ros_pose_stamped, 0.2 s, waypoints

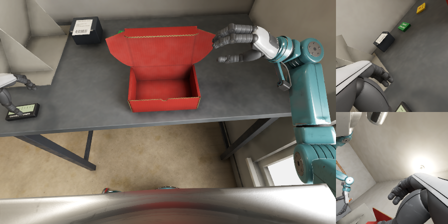R 470 -154 1087, 18 90 -40, -11 43 90, 47, tips 15 16 124, 21 78 125, 4 78 125. L 450 457 932, 6 4 -100, -99 9 -6, 82, tips 15 2 125, 21 -95 125, 4 -96 125. Base. Camera 127 -3 1368, 50 -2 -86, -4 -100 0
right_pose: {position: {x: 0.4697, y: -0.1537, z: 1.0866}, orientation: {x: 0.005, y: 0.838, z: 0.536, w: 0.106}}
right_gripper: {position: 0.0471}
right_thumb: {thumb_x: 0.0150, thumb_y: 0.0156, thumb_z: 0.1244}
right_index: {index_x: 0.0210, index_y: 0.0779, index_z: 0.1252}
right_middle: {middle_x: 0.0044, middle_y: 0.0775, middle_z: 0.1254}
left_pose: {position: {x: 0.4502, y: 0.4568, z: 0.9321}, orientation: {x: -0.673, y: 0.738, z: -0.006, w: 0.036}}
left_gripper: {position: 0.0822}
left_thumb: {thumb_x: 0.0150, thumb_y: 0.0019, thumb_z: 0.1247}
left_index: {index_x: 0.0208, index_y: -0.0949, index_z: 0.1255}
left_middle: {middle_x: 0.0040, middle_y: -0.0956, middle_z: 0.1252}
base: {forward: 0.0000, left: 0.0000, turn_left: 0.000}

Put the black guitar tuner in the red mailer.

right_pose: {position: {x: 0.4697, y: -0.1536, z: 1.0868}, orientation: {x: 0.005, y: 0.838, z: 0.536, w: 0.106}}
right_gripper: {position: 0.0472}
right_thumb: {thumb_x: 0.0150, thumb_y: 0.0158, thumb_z: 0.1244}
right_index: {index_x: 0.0208, index_y: 0.0783, index_z: 0.1256}
right_middle: {middle_x: 0.0045, middle_y: 0.0772, middle_z: 0.1254}
left_pose: {position: {x: 0.4475, y: 0.5045, z: 0.9281}, orientation: {x: -0.730, y: 0.684, z: -0.004, w: 0.012}}
left_gripper: {position: 0.0821}
left_thumb: {thumb_x: 0.0150, thumb_y: 0.0014, thumb_z: 0.1247}
left_index: {index_x: 0.0208, index_y: -0.0950, index_z: 0.1255}
left_middle: {middle_x: 0.0041, middle_y: -0.0958, middle_z: 0.1252}
